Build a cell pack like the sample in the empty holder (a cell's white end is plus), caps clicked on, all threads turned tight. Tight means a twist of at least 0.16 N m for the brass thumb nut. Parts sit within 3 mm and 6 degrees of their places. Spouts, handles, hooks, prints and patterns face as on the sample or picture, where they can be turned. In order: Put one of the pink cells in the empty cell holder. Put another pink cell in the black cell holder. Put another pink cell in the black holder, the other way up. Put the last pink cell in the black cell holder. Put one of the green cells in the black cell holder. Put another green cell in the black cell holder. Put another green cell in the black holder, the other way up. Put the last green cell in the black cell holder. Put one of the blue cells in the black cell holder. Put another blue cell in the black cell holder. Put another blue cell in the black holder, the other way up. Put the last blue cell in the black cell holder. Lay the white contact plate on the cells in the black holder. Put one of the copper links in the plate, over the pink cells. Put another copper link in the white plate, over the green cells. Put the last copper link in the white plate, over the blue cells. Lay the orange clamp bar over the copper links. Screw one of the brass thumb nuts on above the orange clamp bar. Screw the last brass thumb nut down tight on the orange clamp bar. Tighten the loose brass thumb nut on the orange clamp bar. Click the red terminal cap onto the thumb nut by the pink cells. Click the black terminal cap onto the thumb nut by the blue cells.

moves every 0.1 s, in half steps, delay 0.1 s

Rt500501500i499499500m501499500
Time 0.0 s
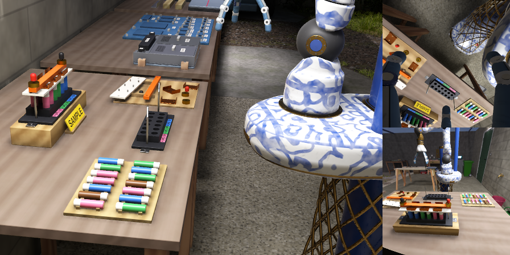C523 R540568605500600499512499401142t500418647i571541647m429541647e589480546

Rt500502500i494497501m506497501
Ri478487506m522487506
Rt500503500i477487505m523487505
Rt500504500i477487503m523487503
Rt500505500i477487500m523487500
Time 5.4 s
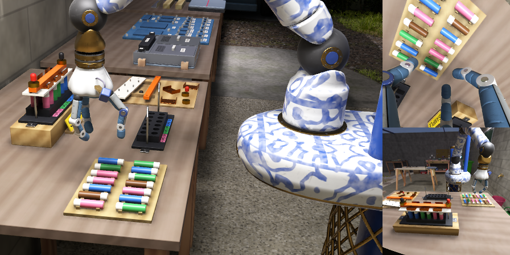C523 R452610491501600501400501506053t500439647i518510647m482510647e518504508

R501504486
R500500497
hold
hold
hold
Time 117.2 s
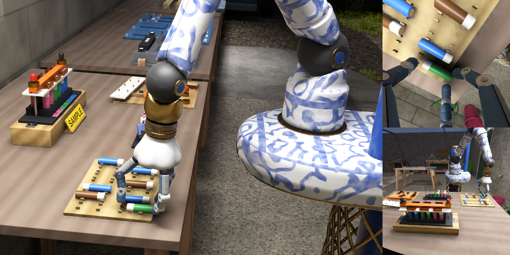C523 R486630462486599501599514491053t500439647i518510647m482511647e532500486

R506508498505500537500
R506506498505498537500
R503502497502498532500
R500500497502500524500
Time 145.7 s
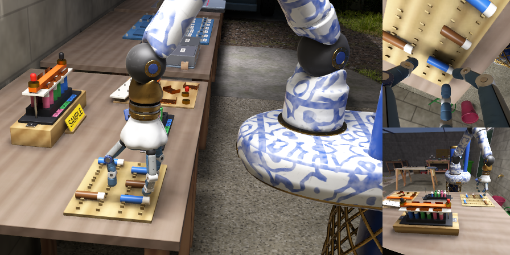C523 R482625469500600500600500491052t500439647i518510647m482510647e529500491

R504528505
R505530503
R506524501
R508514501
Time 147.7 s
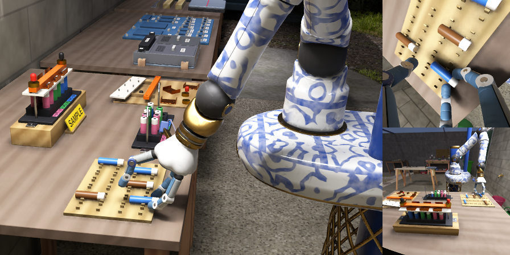C523 R486633469454589504588546492053t500438647i518510647m482510647e553505462

hold
hold
R504500502
R505502503
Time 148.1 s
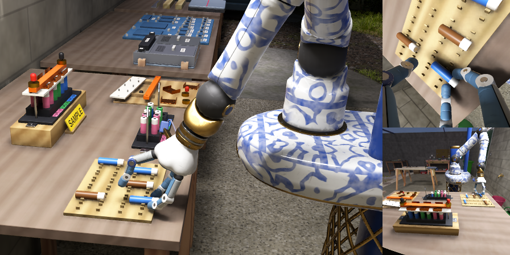C523 R486633469454589504588546492053t500438647i518510647m482510647e553506462

hold
hold
hold
Rt500525500i491495500m509495500
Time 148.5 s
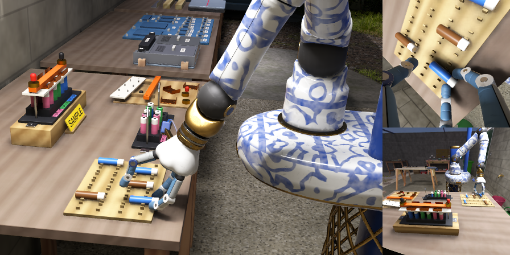C523 R487633470454589504588546492053t500438647i518510647m482510647e553506462

Rt500527500
Rt500526499i490494499m509495499
Rt500514500i488494498m512495498
Rt500507500i486495496m514497497
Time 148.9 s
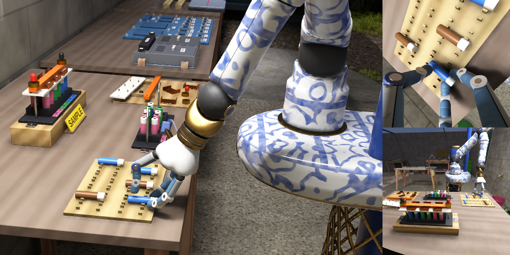C523 R487633470454589504588546492025t500469647i514505649m486505649e553506462

Ri485496495m516498495
R500500500i485498495
hold
Ri485498494
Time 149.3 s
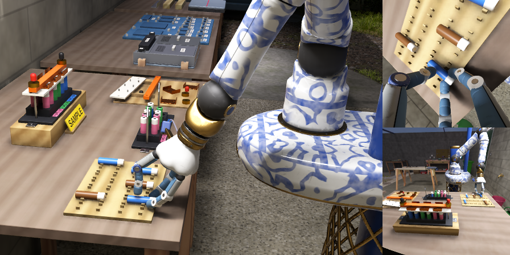C523 R487633470454589504588546492022t500471647i514504650m487504650e553505462

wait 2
R500492500
R500478503500502500500
R500462513500508497500
R500450526498516491500
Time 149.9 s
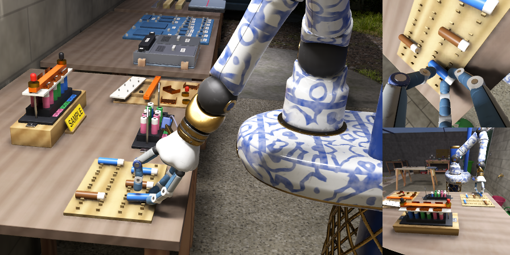C523 R487630470454589505588546491022t500471647i514504650m487504650e554504463

R496444552495532481500
R495446576491546474500e475450593
R494446595489556470500e473458594
R497448601486560467500e471468591
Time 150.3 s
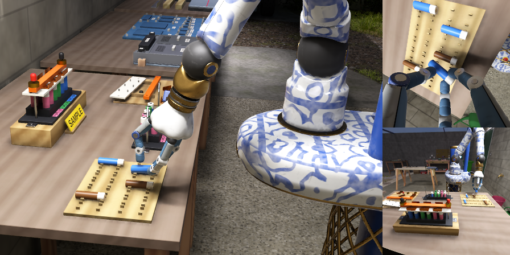C523 R487617486473596511587529460022t500471647i514504650m487505650e551491484

R496448603482560468500e474478583
R495448605478562469500e478484574
R496448606473562473500e480490565
R497448608471562477500
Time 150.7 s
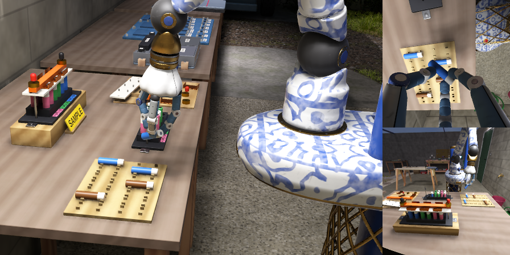C523 R487607504496600504568505427022t500471647i514504650m487505650e548488497

R499448607471562480500
R499452607469560484500
R500458608467560488500
R501466610465560492500e458516550
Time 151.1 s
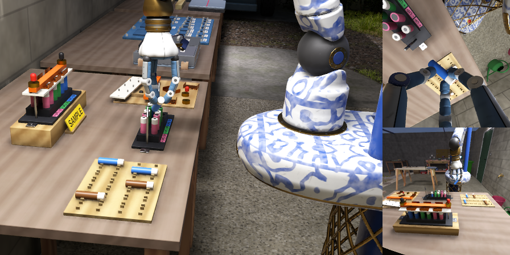C523 R486596526505598479529479407022t500471647i514504650m487505650e543487509

R502484614465560495500e447524556
R504502613464560501500e443532567
R507518613465562505500e445540581
R508530612465560508500e452546590
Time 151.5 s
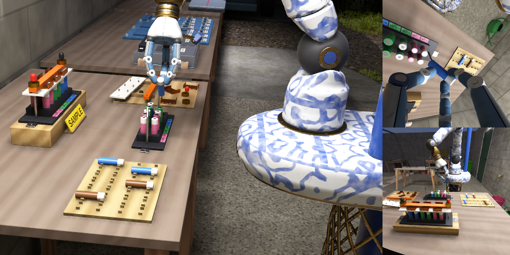C523 R486594552489587452481450415022t500471647i514504650m487505650e530494526

R507536610466560512500e461550601
R508538605470560517500e475550600
R508544589474556519500
R507552569478550518500
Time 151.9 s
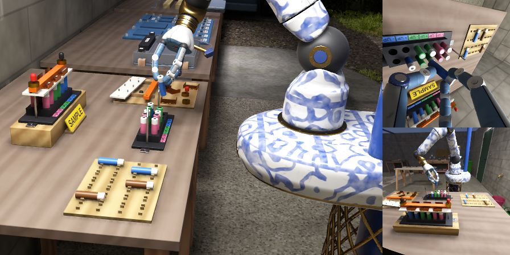C523 R486602574457571444457429444022t500471647i514504650m487505650e524506548

R504558540486536514500
R501560514492522509500
R499550498
R499538496
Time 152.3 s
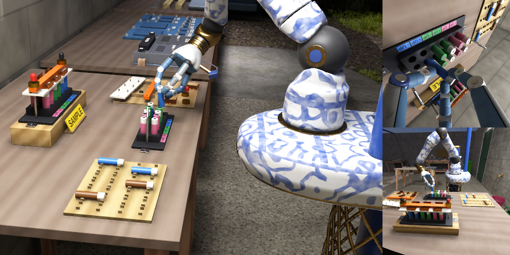C523 R486613580442562448454422458022t500471647i514504650m487505650e522514558

R500522497
Re492506496
hold
R500498500
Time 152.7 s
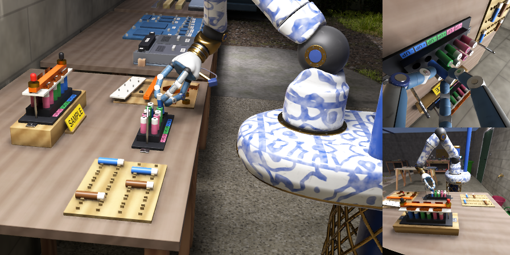C523 R486616580442563448453422458022t500471647i514504650m487505650e521516558

R501500502500502500500
R502506499499510498500
R503512495497518497500
R503510495497516497500
